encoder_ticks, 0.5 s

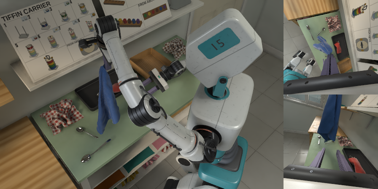R joints 43 54 -51 136 -133 45 19, 456 -36 954, 57 71 -42, 81 -58 10, 49. L joints 139 19 -104 54 -50 100 95, 518 112 1252, 23 -24 -94, 79 -52 33, 2. Torso joints 290. Base. Camera 51 764 1942, 29 -61 -74, -90 -43 0
2538,2664,1473,3595,537,2563,2259,49,3633,2263,862,2658,1481,3183,3133,2,290,0,0,2048

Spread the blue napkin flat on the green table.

2537,2651,1468,3589,526,2570,2261,46,3639,2259,850,2646,1493,3184,3234,3,290,0,0,2048
